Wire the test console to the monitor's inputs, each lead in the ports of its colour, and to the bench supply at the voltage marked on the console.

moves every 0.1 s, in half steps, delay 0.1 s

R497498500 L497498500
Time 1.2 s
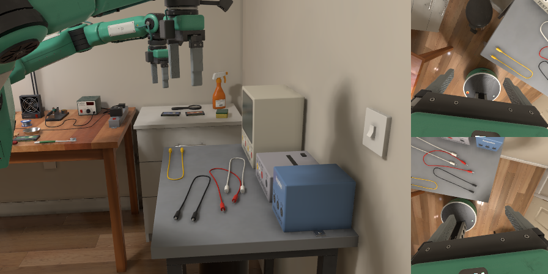C518 R489533445499600499543500410110e434498373 L456560591500600500543500410110e373516631

B504499498
B514496494
B526491490
B536488485
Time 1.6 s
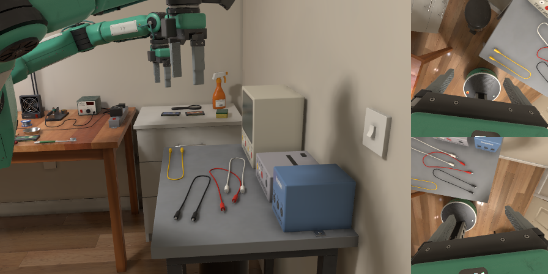C518 R493533443500600499542500409110e438498372 L463559590500600500542500409110e382516631

B544485482
B547484481
B545485482
R492494500 B538487483
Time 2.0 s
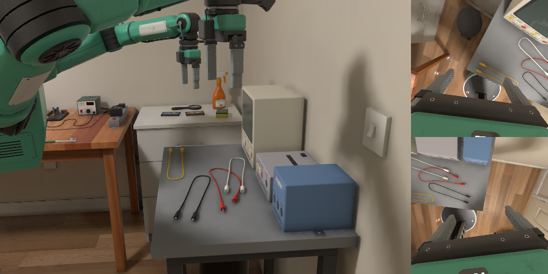C518 R513534436499600499537500407110e452499368 L491560584499600500537500407110e410516630

B529490487
B517495493
hold
hold
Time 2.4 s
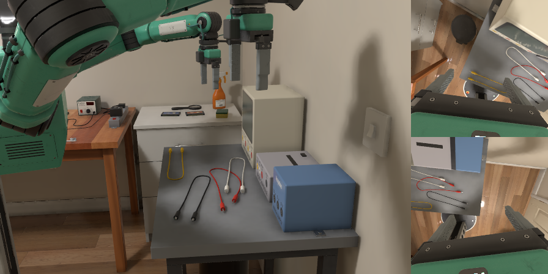C518 R520534432499600500534500406110e458499366 L502560581499600500534500406110e422515629

hold
hold
hold
L501502501
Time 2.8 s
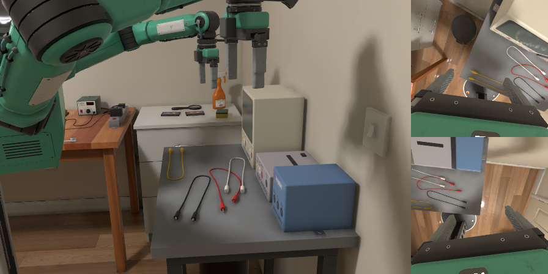C518 R520534432499600500534500406110e458498366 L502560581499600500534500406110e422516629

hold
hold
R496504510500502497460 L494498508
R497516520501504496460e511512503 L492498520
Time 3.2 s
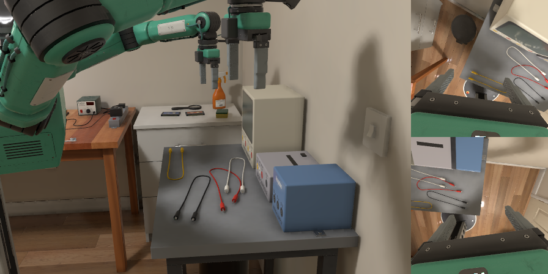C518 R520534433500600500534500406110e458498366 L501560582500600500534500406110e422516629

R493528535503504492460e517522500 L487500535
R490538550504506487460e520528500 L482500550
R489546562506510483460e521524504 L476498561
R490554569506512480474 L472498568
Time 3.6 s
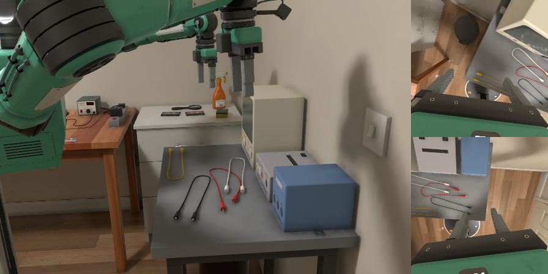C518 R518543443509600502529500404030e461504366 L498560592500600500534500406110e416517635

R490556572506512480500 L473498564
R489558574506512480500 L477500554
R490558572506512480500 L485498538
R489558571506510480500e530482538 L492498523
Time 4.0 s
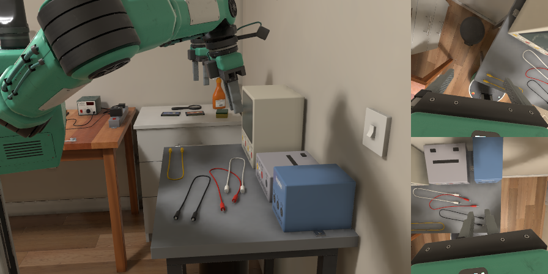C518 R516556459524597504519499402024e466503371 L493560603500600500534500406110e409519640

R489558571506510480500 L496498510
R489556568503512480500
R490550561503510483500
R492542554504508484500
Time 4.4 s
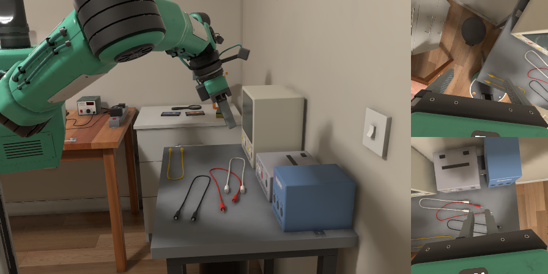C518 R514568474538592504511500401024e474499382 L493560605500600500534500406110e408519640

R494530537503506489500
R494516523501504493500e516490533
R496506510
hold
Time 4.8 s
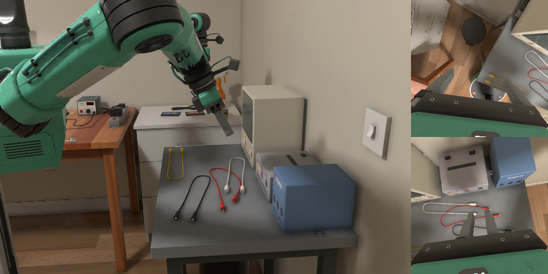C518 R513573480544590504508500400024e478497389 L493560605500600500534500406110e408519640

hold
hold
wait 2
R497496497 L496498499
hold
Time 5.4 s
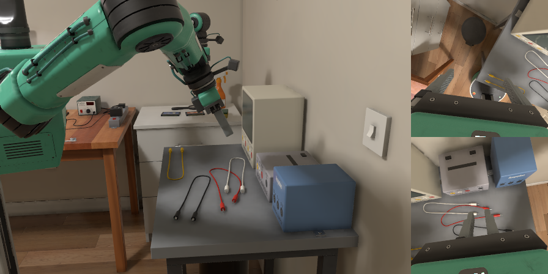C518 R513573480544590504508500400024e478497389 L493560605500600500534500406110e408519640

L497496500
hold
hold
R499502501499504499509
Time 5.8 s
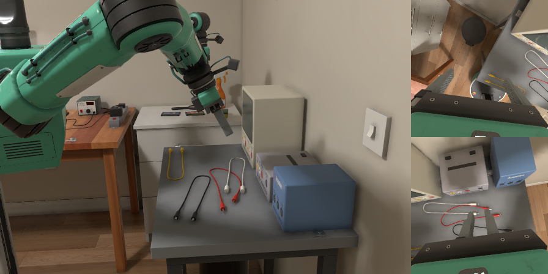C518 R513573479544590504508500400024e478497388 L493560605500600500534500406110e408519640

R499506501499508499500
R500512503500516500500
R504518504501524499500
R504524507500530497500
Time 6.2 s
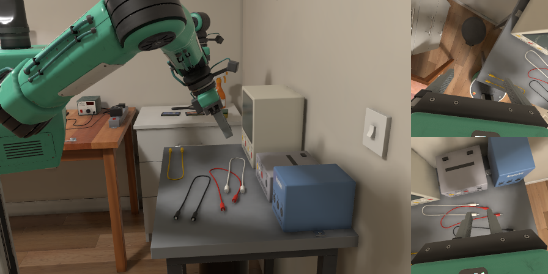C518 R514575480544590499499500400033e480497393 L493560605500600500534500406110e408519640

R504528507500534497500
R503528506501536499500
R501528507501534499500e523498551
R501526507499534499500
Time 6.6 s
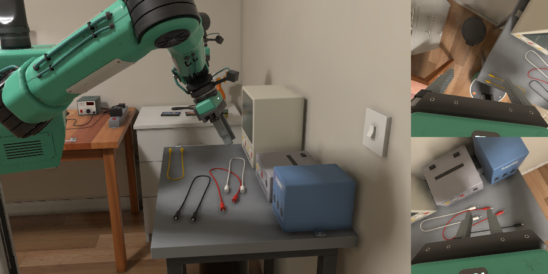C518 R515582482544589488473500404033e485497404 L493560605500600500534500406110e408518640

R501526507499534499500
R503528508500536500500
R504528507501536499500
R503528506500534497500
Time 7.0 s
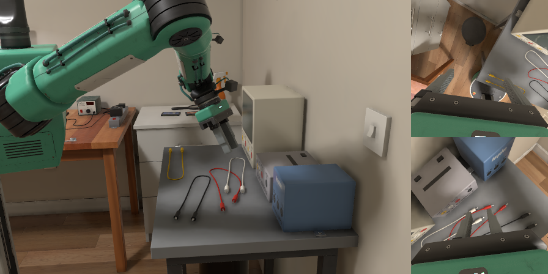C518 R516588484539589476448500415033e490498414 L493560605500600500534500406110e408518640

R500528506499534499500
R501528507499534499500
R501528507499534499500
R501528507499536499500e518532535
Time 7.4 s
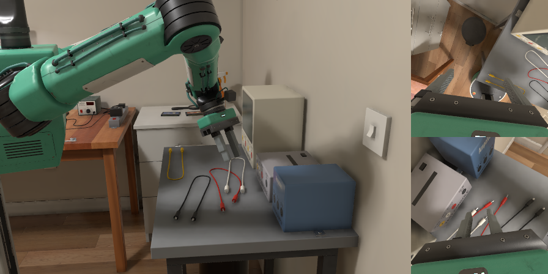C518 R517595485533588465427500431033e494502423 L493560605500600500534500406110e408518640

R500526508500536500500e521544527
R500526508500534500500e518542527
R503526508499534499500
R501524513499534499500
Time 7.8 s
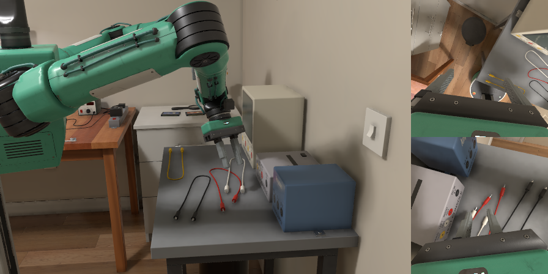C518 R517601487523587457412500453033e497510430 L493560605500600500534500406110e408519640

R501522516499534499500
R503518517500532500500
R503514514500526500500
R501510510500518500500
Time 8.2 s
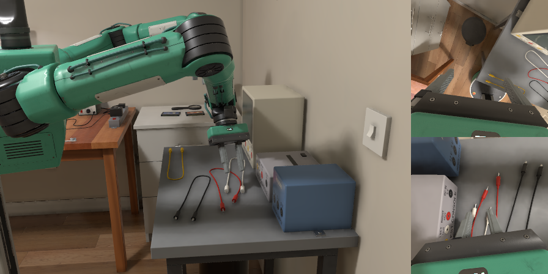C518 R518606491511587451403500477033e499515436 L493560605500600500534500406110e408519640

R500506506500510500500
hold
R499498499500502500500
hold
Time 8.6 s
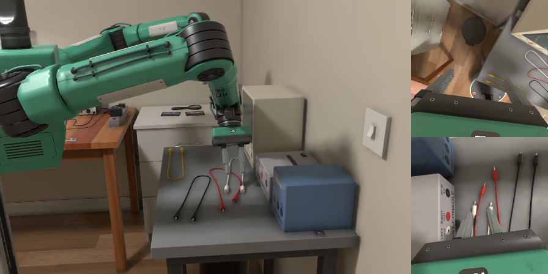C518 R518607492508586450401500484033e499516438 L493560605500600500534500406110e408519640

hold
R504506496501504499500
R508514492501508499500
R513526487500510500500
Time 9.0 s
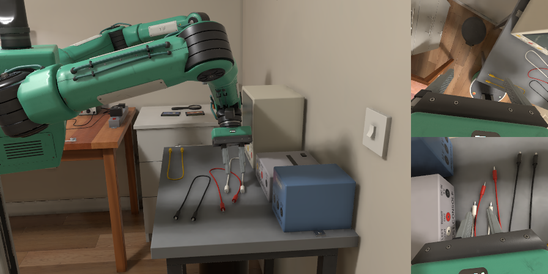C518 R519608492507587450401500487033e500518437 L493560605500600500534500406110e408519640

R517534486500510500500
R511534489500508500500
R506530492
R501520496
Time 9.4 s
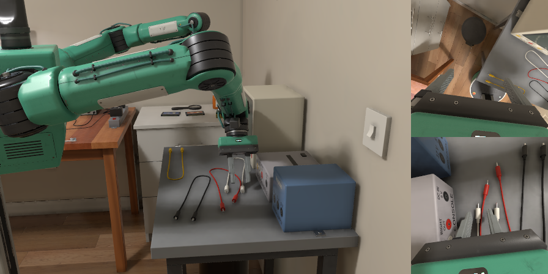C518 R522615490503586450400500493033e501523438 L493560605500600500534500406110e408519640

R499508499
R499502499
hold
hold
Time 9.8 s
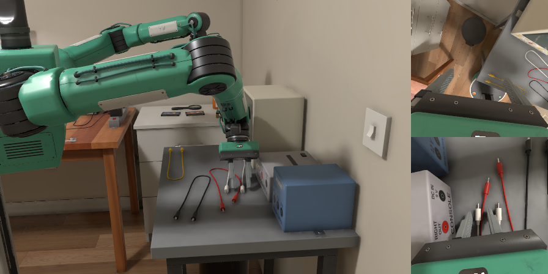C518 R523618489503586450400500493033e501524438 L493560605500600500534500406110e408519640

R499498499500500500467
hold
hold
hold
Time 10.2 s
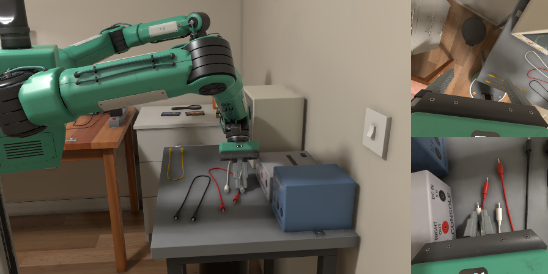C518 R523618489503586450400500493010e501524438 L493560605500600500534500406110e408519640

hold
hold
hold
R496494499
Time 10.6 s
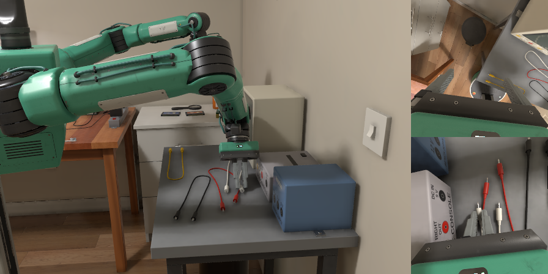C518 R523618489503586450400500493010e501524438 L493560605500600500534500406110e408519640

R496488499501498499500
R496480499501494499500
R496474499500490500500
R496470501500482500500
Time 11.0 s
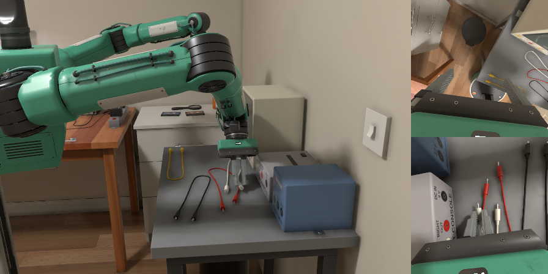C518 R522614489506587450401500489010e500521437 L493560605500600500534500406110e408519640

R497470503500474500500e494474500
R499472504500468500500
R500472506500464500500
R500474506501464501500
